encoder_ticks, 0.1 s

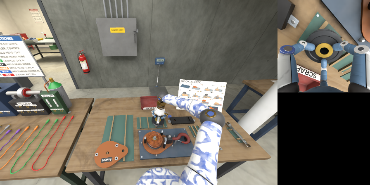R joints 41 70 69 86 -67 72 -68, 592 -22 27, 0 1 -100, -26 97 1, 51, tips 0 -34 135, 29 17 135, -29 17 135. Torso joints 576. Base. Camera 27 150 743, 80 0 -60, -1 -100 0
2517,2846,2834,3026,1284,2863,1279,51,0,-34,135,29,17,135,-29,17,135,576,0,0,2048

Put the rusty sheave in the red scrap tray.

2519,2839,2838,3025,1290,2869,1276,54,0,-35,137,31,18,138,-31,18,138,576,0,0,2048
